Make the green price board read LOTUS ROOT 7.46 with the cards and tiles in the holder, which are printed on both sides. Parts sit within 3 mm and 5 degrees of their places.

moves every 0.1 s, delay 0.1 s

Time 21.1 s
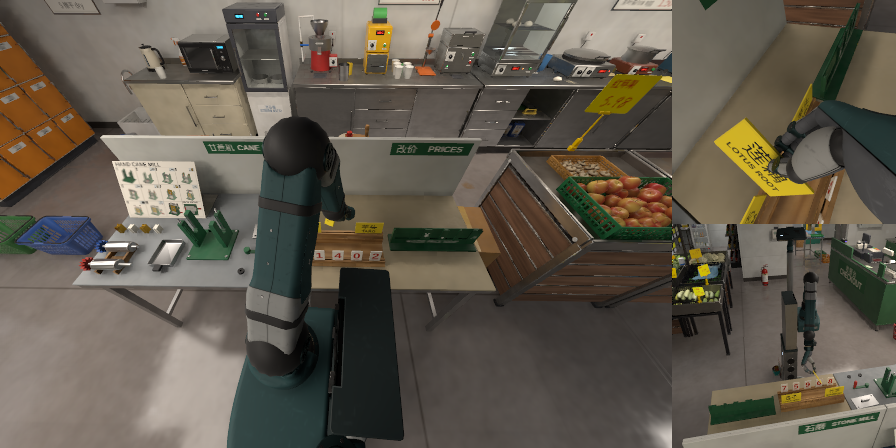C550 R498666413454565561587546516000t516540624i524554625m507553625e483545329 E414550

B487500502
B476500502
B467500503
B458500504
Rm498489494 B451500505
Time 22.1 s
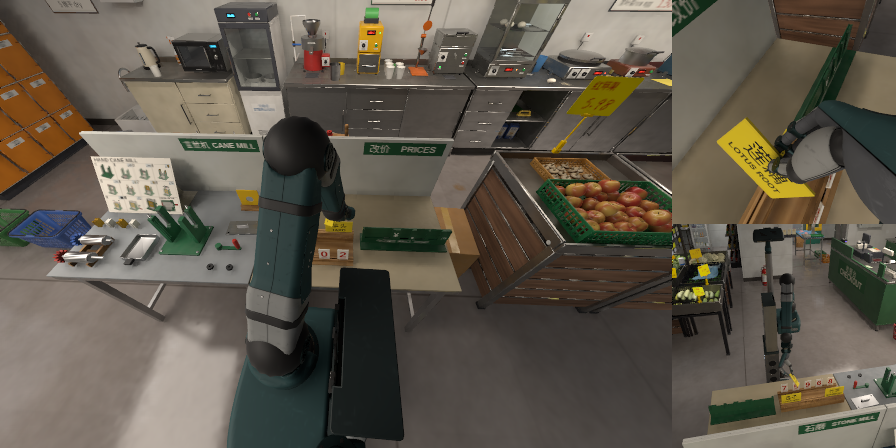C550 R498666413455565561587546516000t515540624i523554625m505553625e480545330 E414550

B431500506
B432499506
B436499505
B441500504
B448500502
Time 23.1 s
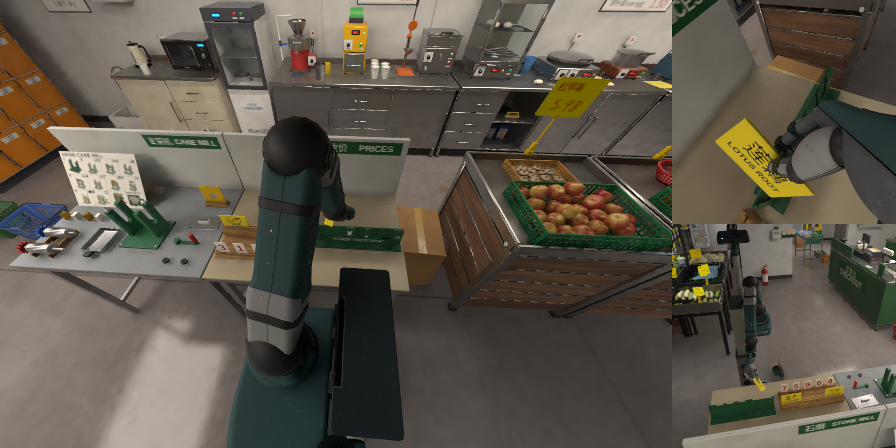C550 R498666413454565561587547516000t515540624i524554625m507553625e482545329 E414550

hold
hold
R499500502499494496500 B499500500
R499500505497486491500
R496501508495478485500
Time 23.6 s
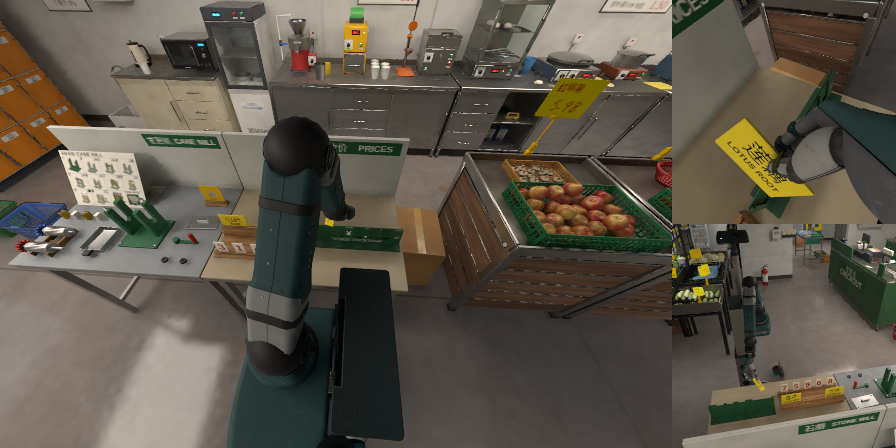C550 R498666413454568557588543520000t516540624i524554625m507553625e483545330 E414550

R493501510495471480500
R492501512494467478500
R492502512494466477500
R492502512494465477500
R491502511495465477500
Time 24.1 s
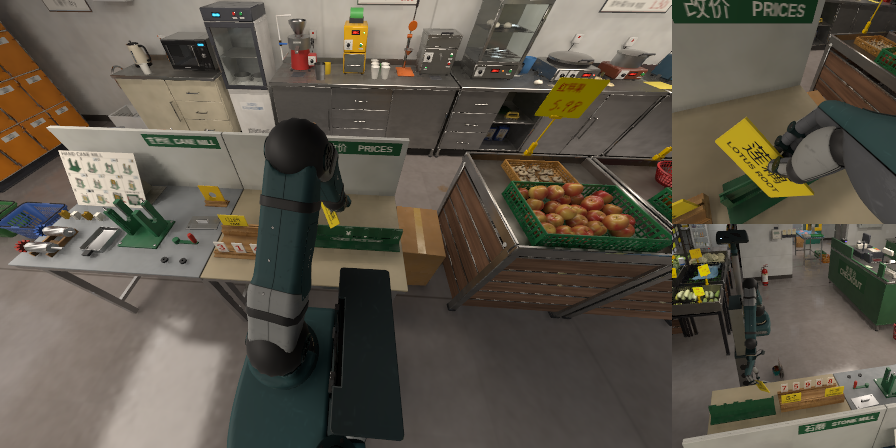C550 R495668418461589524575515565000t516540624i524554625m507553625e483547332 E414550

R490502510495465477500
R490503510495465477500
R491507509495466478500
R491511506496467479500
R493513503497473482500
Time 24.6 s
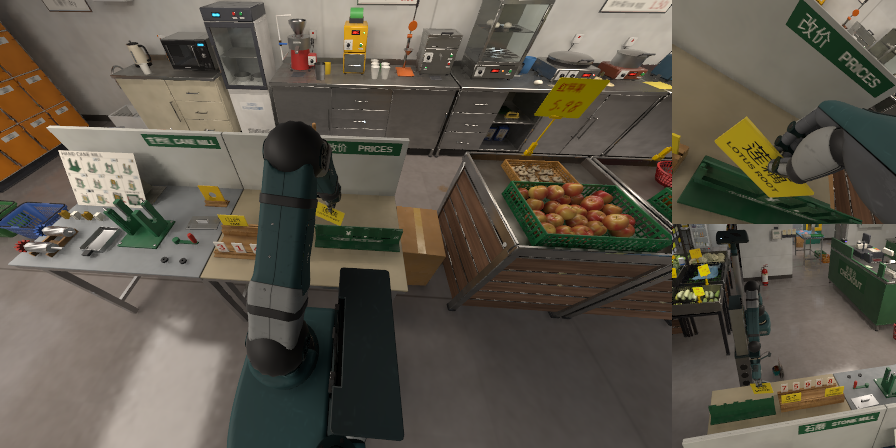C550 R492671422496600499524502597000t516540624i524554625m507553625e481550337 E414550

R496512501498481487500
R498507500499490493500
hold
R499500500500500500500
hold
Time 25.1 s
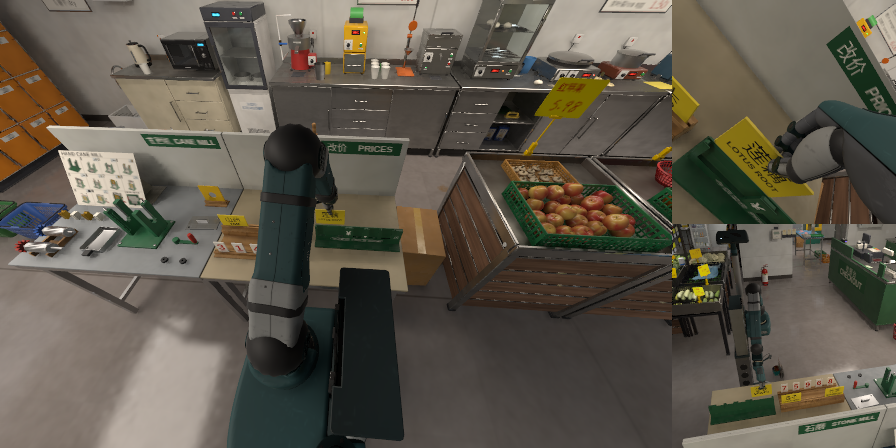C550 R491675422512599498500502600000t516540624i524554625m507553625e480553340 E414550

hold
hold
R502508499501500500500
R503515499502500500500
R502516500
R501514500501500500500
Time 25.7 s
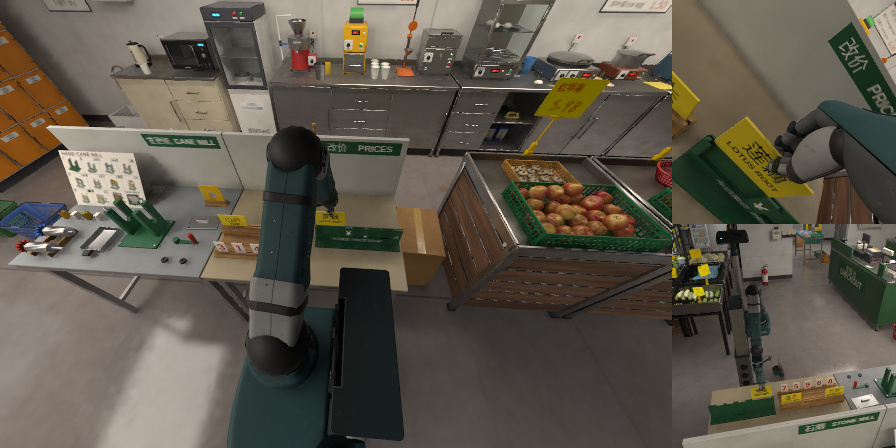C550 R492679422512599499500501600000t516540624i524554625m507553625e480555342 E414550

R500517500
R500523499
R500527500
R500528500
R500522500
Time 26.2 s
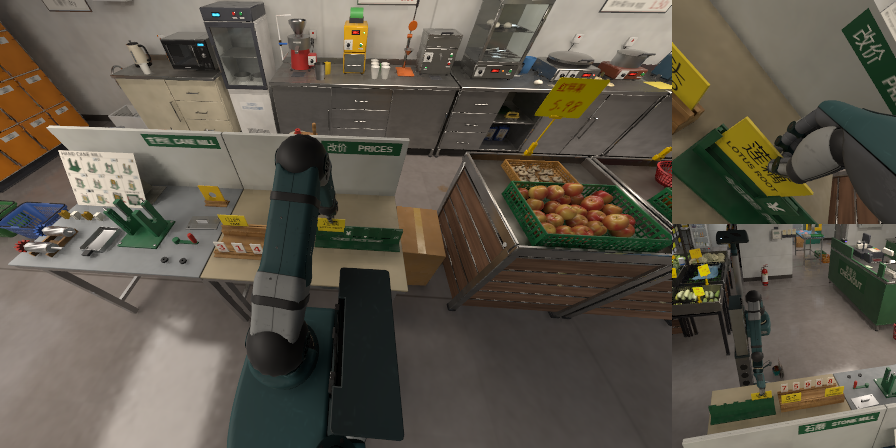C550 R492691422512599499500500600000t516540624i524554625m507553625e481561347 E414550

R500516500
R500510499
R500505500t501517493m498489494
hold
hold
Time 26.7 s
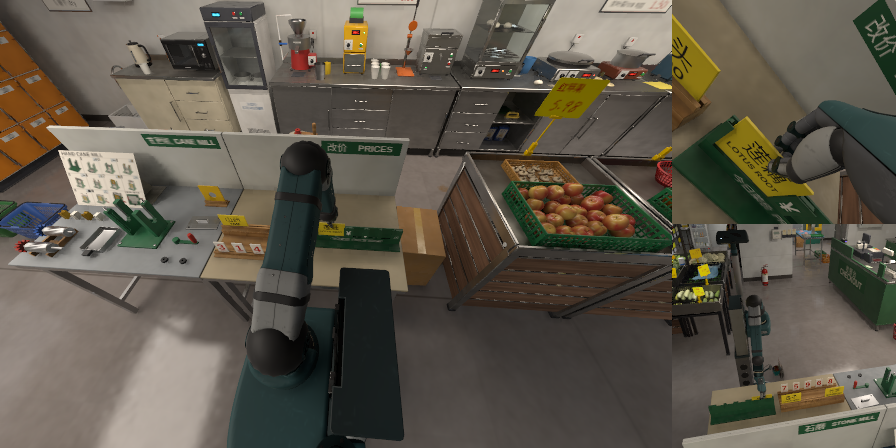C550 R492697422512599500500500600000t516540624i524554625m507553625e482567352 E414550

hold
Rt500509497i499496499m499494497
Rt500501500i500501500m501500500
R501498500t500498500i500502500m500502500
R501496500t500496500i500504500m500504500
R500486499t500490499i501511500m500512499
R498475499499498499500t500486499i500514500m500515499
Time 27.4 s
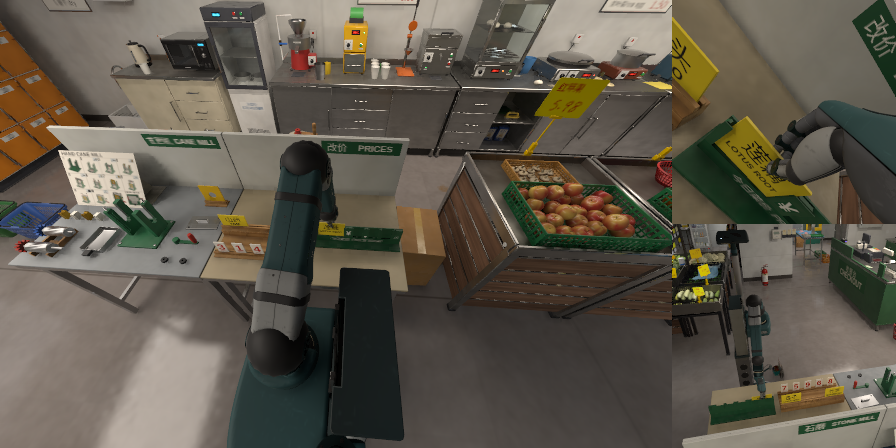C550 R492696422512599500500500600004t516537625i524556625m507555625e482567351 E414550

R493468497496490494500t500490500i500509500m500511500
R486469494492480489500
R480480491489471485500
R476491488487465483500
R475496488486462483500
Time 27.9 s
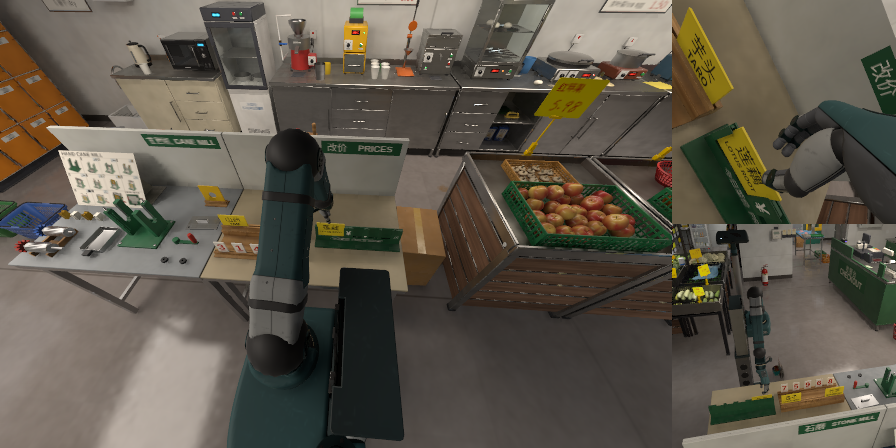C550 R487683420527596496475512596029t516525624i524568625m507569625e478557344 E414550

R475497488487461484500
R475497487488460485500
R475497485488460486500
R476498485488460488500
R477498486488460489500
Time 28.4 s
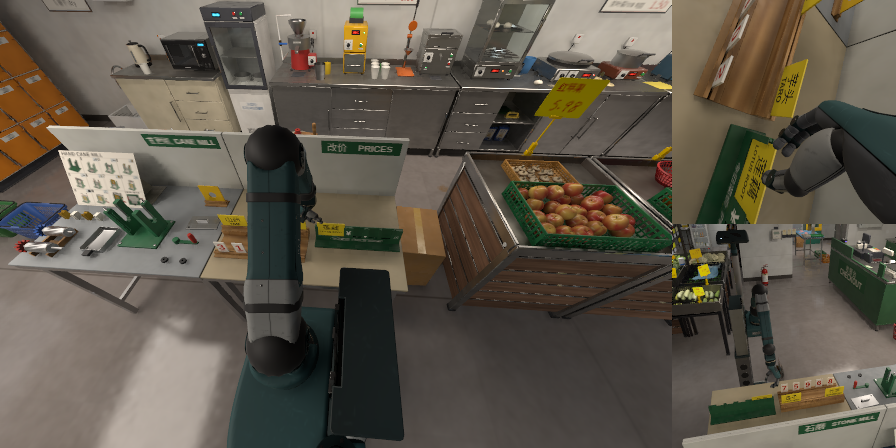C550 R475680413555583506427545551029t516525625i524568625m507569625e470554342 E414550

R477500486487459490500
R478502486485459492500
R479506487483460493500
R480509487481461495500
R481512488478463497500
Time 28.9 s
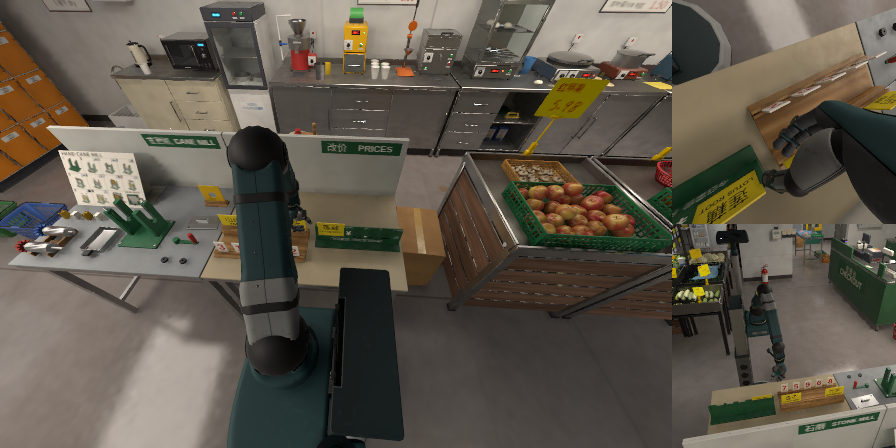C550 R464681406555578529425562477029t516525625i524568625m507569625e463556343 E414550

R482515489476464499500
R482518491474465501500
R482520492472466503500
R483523492470468505500
R485526493471471506500
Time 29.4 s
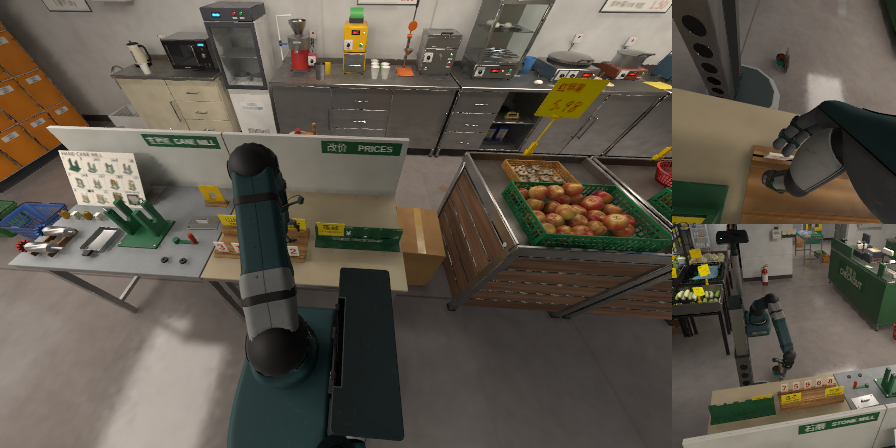C550 R453689400536590522464536414029t516525625i524568625m507569625e455571353 E414550

R491527496477480506500
R496525498485489504500
R499516499
R500506499498499500500
hold
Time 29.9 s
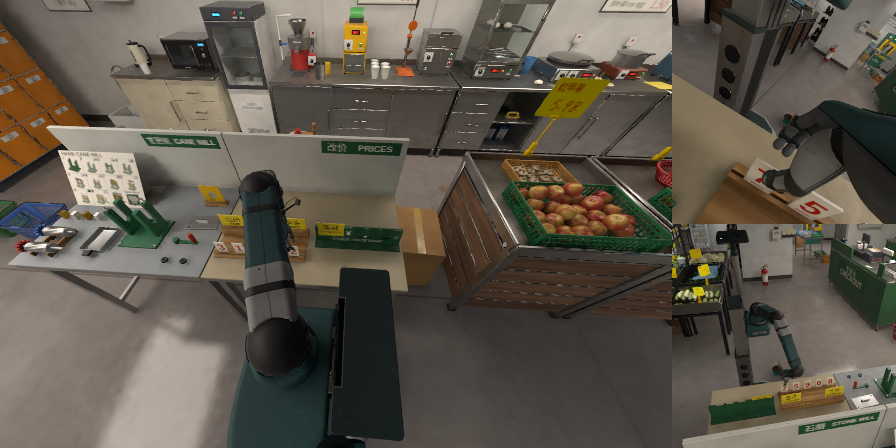C550 R448702397525597498493500400029t516525625i524568625m507569625e450593362 E414550

hold
hold
hold
R500507501t500506500i500490500m499489500
R500513502
R499515502i500495500m500495500
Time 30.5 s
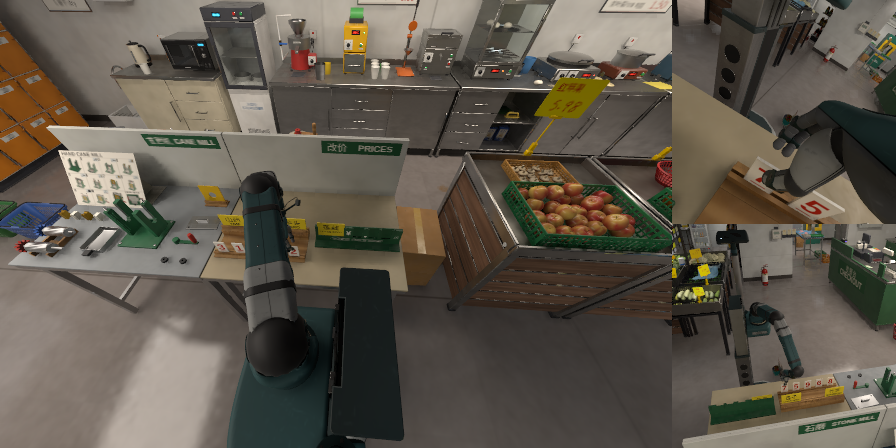C550 R448703398525597498493500400026t516526625i524566625m507567625e450595363 E414550

R499513501501500500500t499505500i500497500m500497500
R500507501t499505500
Rt500501500i500499500m500499500
Rt501505498i499497499m500497499
Rt500502500i500499500m500499500
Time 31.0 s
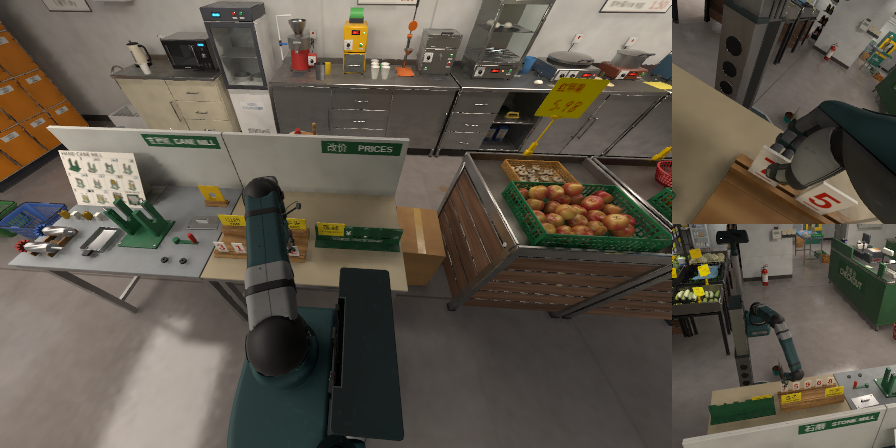C550 R448708398525597499493500400010t515534625i524559625m506559625e450599363 E414550

Rt500504500i500496500m500495500
hold
Rt500504500i500495500m500495500
Rt500504500i500495500m500498500
Rt500503499i500499500m500498499
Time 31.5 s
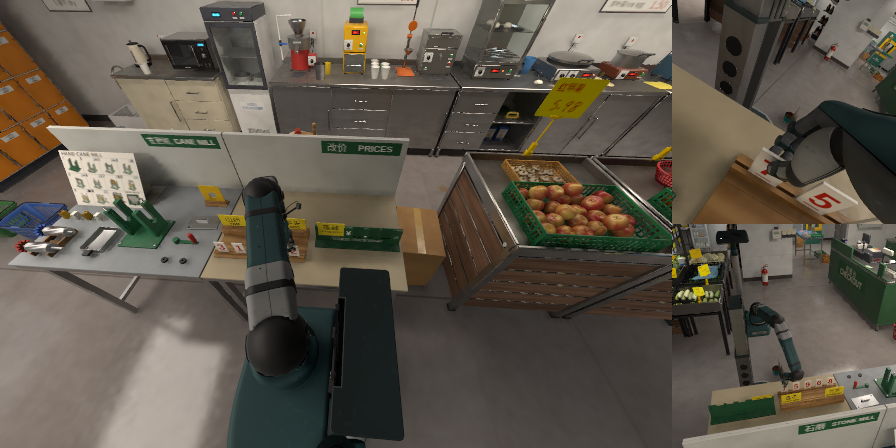C550 R448708398525597499493501400002t515537624i524555625m506554626e450599363 E414550

Rt501509496i499497498m499495497
Rt502516493i498494496m499492495
Rt502517493i498493496
Ri498493497m500492496
R500498500
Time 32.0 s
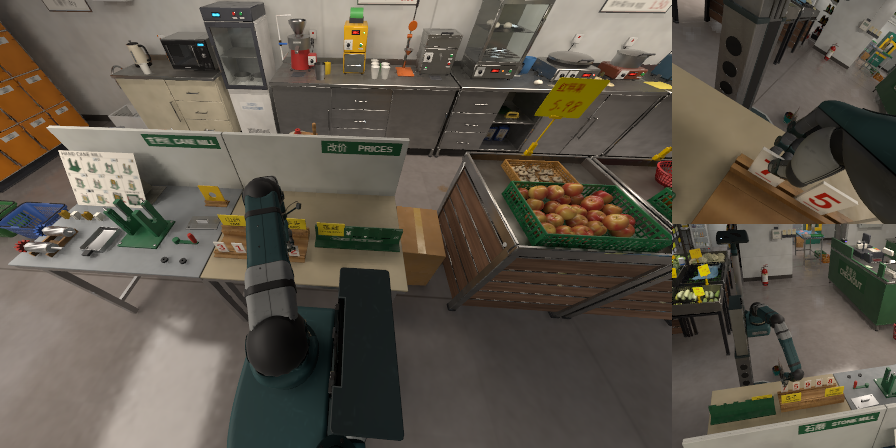C550 R448708398525597499493500400000t515539623i524553624m506553625e450599363 E414550

R500488499
R500475498502500501500
R500460498510500503500
R500450497519501504500
R500452499527508502500
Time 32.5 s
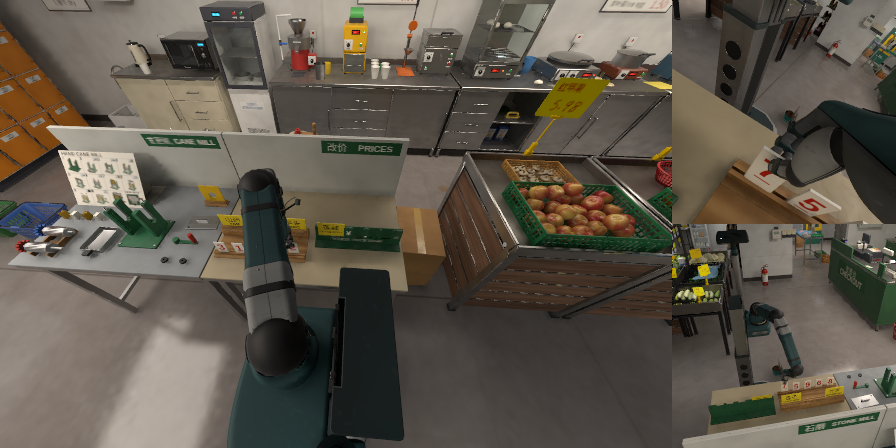C550 R448699398523597505493507400000t516540623i523554625m507553625e451587360 E414550

R499461503532518500500
R497473508532526500500
R496482510530530502500
R497486512528532506500
R497487512527533509500
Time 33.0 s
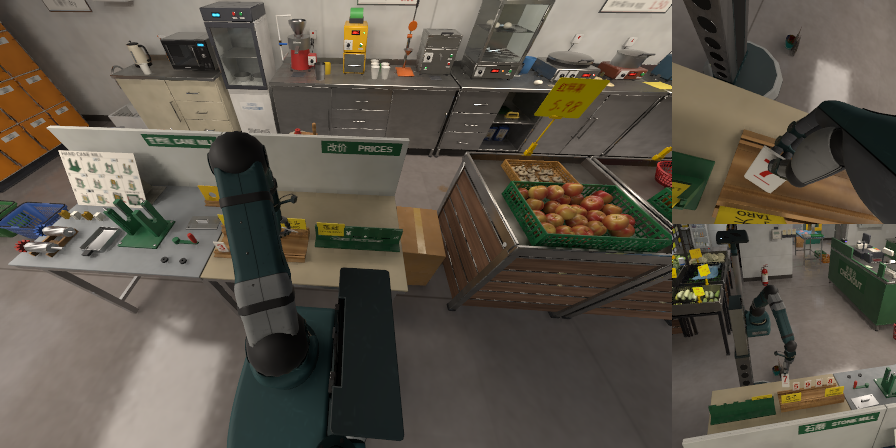C550 R447680402532583546461556427000t516540623i523554625m507553625e454556342 E414550

R496487512526532513500
R495487512526532516500
R495487512524529518500
R496488511521525518500
R497492508515518514500
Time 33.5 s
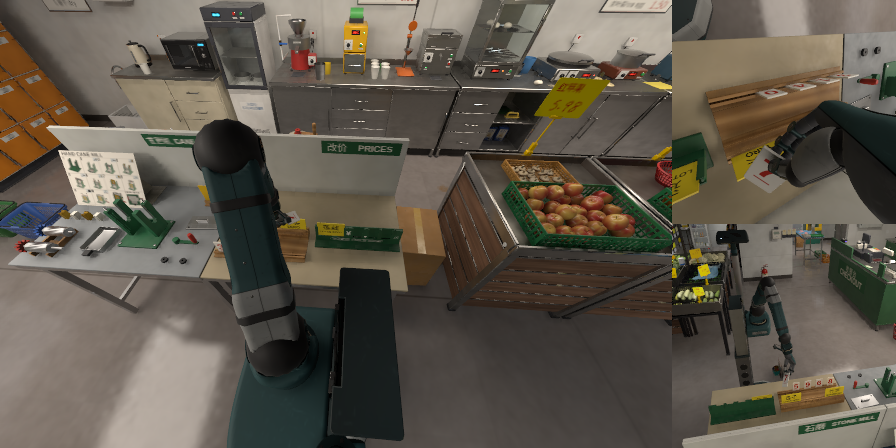C550 R446672409546567559421560493000t516540623i523554625m507553625e457547332 E414550

R498495505509511509500
R499498502504505504500
hold
hold
hold
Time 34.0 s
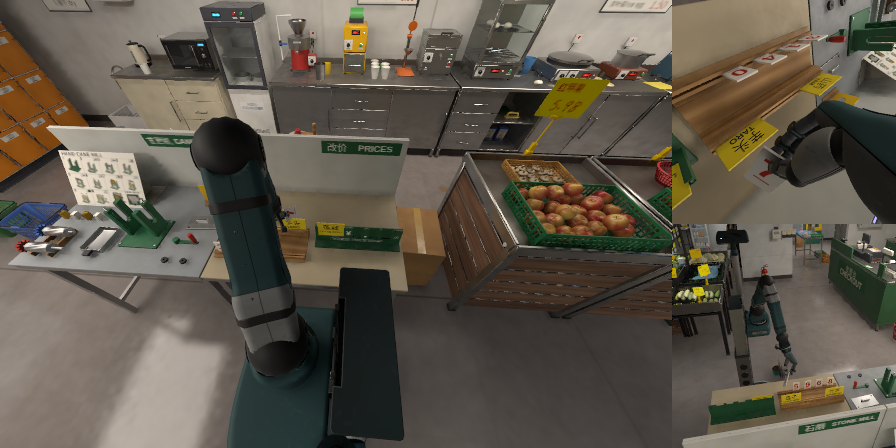C550 R445669411547565560413546517000t516540623i523554625m507553625e458546331 E414550

hold
R500500500500500500500 B497500500
B487500502
B472500504
B457500506
B448500507
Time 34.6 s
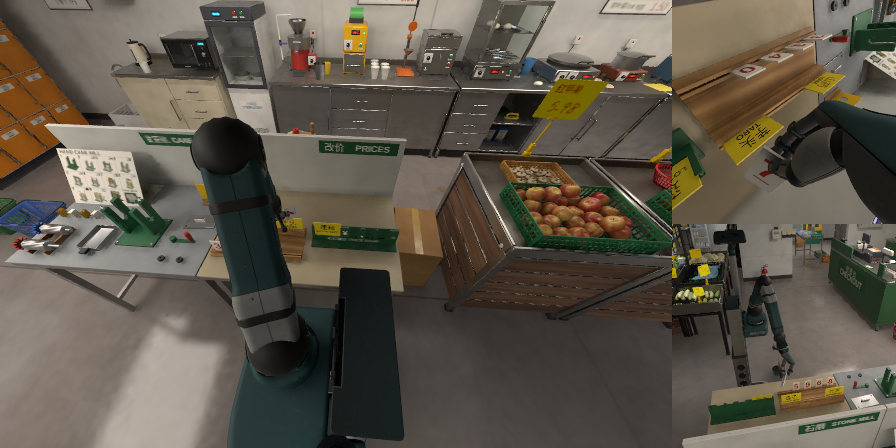C550 R446669411547565560413547517000t516540623i523554625m507553625e456546331 E414550

B442500508
Rt501515495m498491496 B442500508
B445500508
R500500500 B453500507
B463500505
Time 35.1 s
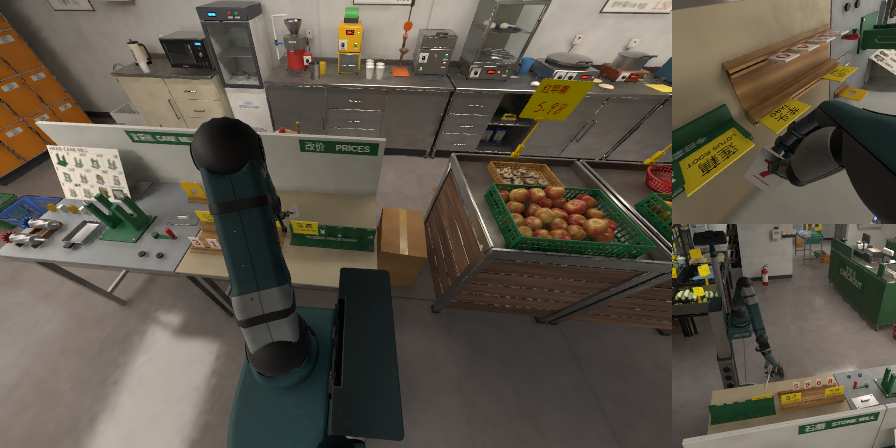C550 R445669411546565560413546517000t516539624i523554625m506553625e454546331 E414550

B478500503
B490500501
B488500498
B475500495
B460500494
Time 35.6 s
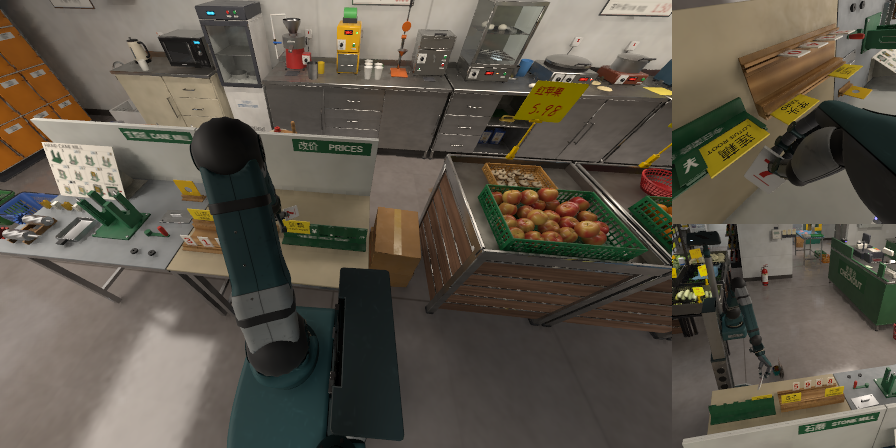C550 R446670411547565560413547517000t516539624i523554625m505553625e458546331 E414550

B450500493
B443500491
B441500490
B444500491
Rt500515494m500492496 B452500492
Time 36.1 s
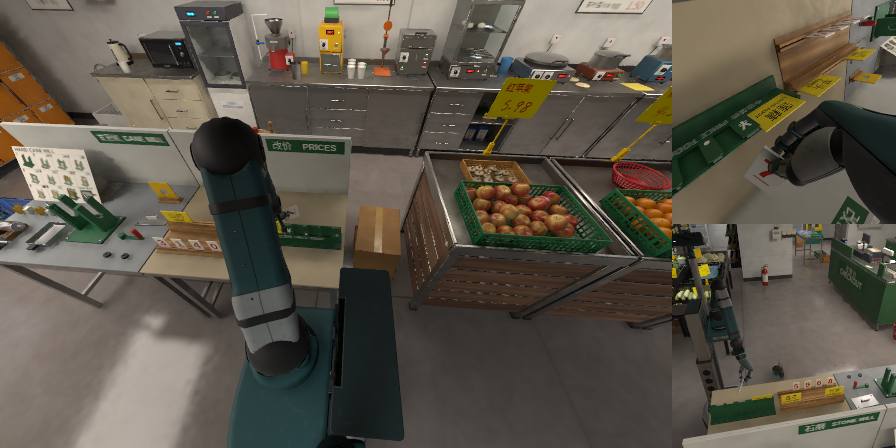C550 R445669411547565560413546517000t516539624i523554625m505553625e454546331 E414550

B462500494
B477500496
hold
hold
hold
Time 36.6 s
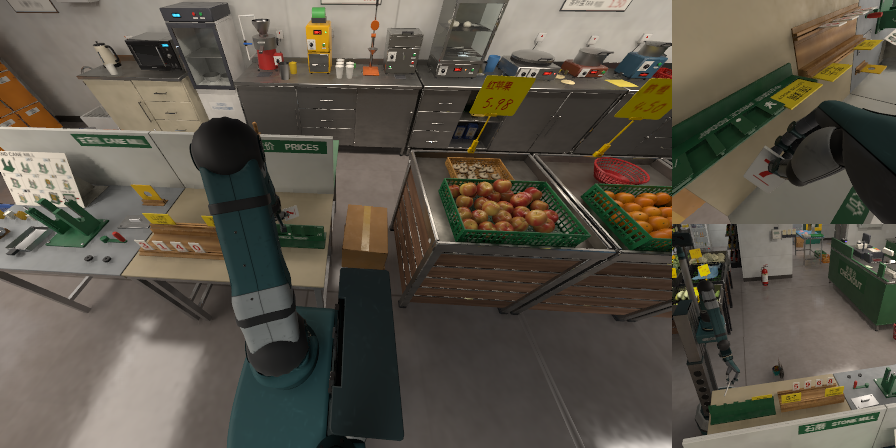C550 R445669411546565560413546517000t515540624i523554625m506553625e457546331 E414550

hold
hold
hold
hold
hold
